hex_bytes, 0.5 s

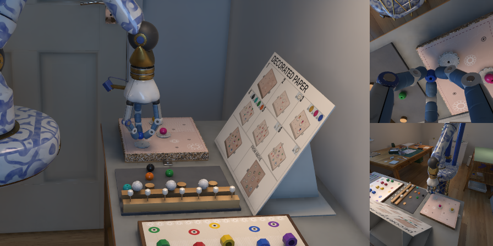R -83 615 1458, 0 100 0, 70 1 71, 15, tips 0 -16 146, 13 8 146, -13 8 146. Base. Camera 1474, 2 37 93, 100 -5 0

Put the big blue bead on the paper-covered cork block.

8D3917800800800800FFC800800800800800800800800800800800800
